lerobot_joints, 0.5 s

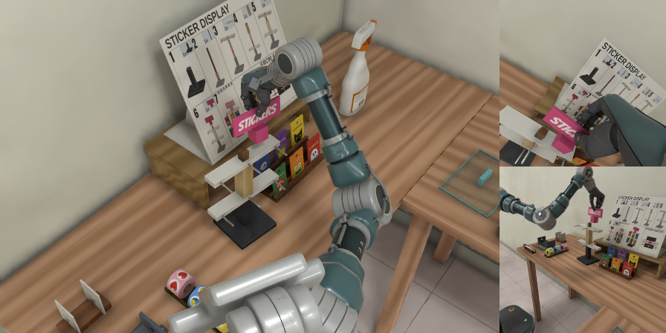R joints 21 71 30 85 60 -99 -2, 425 -613 381, 0 0 -100, 95 -31 0, 1, tips 16 41 123, 23 57 125, 6 56 124, -10 42 56, -22 42 51. Torso joints 814. Base. Camera -68 234 1209, 36 -59 -72, -86 -51 -1
{"j1.pos": 20.6, "j2.pos": 71.4, "j3.pos": 30.5, "j4.pos": 84.9, "j5.pos": 59.5, "j6.pos": -99.1, "j7.pos": -2.1, "grip.pos": 1, "thumb_x.pos": 16.0, "thumb_y.pos": 40.7, "thumb_z.pos": 122.6, "index_x.pos": 23.2, "index_y.pos": 57.3, "index_z.pos": 124.6, "middle_x.pos": 6.3, "middle_y.pos": 56.5, "middle_z.pos": 124.3, "ring_x.pos": -10.1, "ring_y.pos": 42.1, "ring_z.pos": 56.3, "little_x.pos": -21.9, "little_y.pos": 41.9, "little_z.pos": 51.1, "t1.pos": 814.0, "forward.pos": 0.0, "left.pos": 0.0, "turn_left.pos": 0.0}

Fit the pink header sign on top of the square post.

{"j1.pos": 17.9, "j2.pos": 65.7, "j3.pos": 34.6, "j4.pos": 95.3, "j5.pos": 58.2, "j6.pos": -100.2, "j7.pos": 0.7, "grip.pos": 0, "thumb_x.pos": 17.1, "thumb_y.pos": 54.7, "thumb_z.pos": 117.1, "index_x.pos": 21.8, "index_y.pos": 48.8, "index_z.pos": 121.5, "middle_x.pos": 5.7, "middle_y.pos": 48.7, "middle_z.pos": 120.6, "ring_x.pos": -10.2, "ring_y.pos": 42.3, "ring_z.pos": 56.0, "little_x.pos": -21.2, "little_y.pos": 41.2, "little_z.pos": 50.8, "t1.pos": 814.0, "forward.pos": 0.0, "left.pos": -0.2, "turn_left.pos": 0.0}
